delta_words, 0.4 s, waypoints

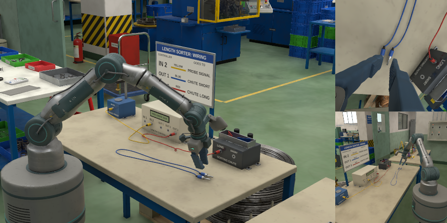R 156 840 1830, 18 94 29, 51 -34 79, 22. Base. Camera 1735, 0 32 95, 100 -1 0

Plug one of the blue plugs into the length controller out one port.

R left 14 down 55 away 8 ccw 1 B500500500
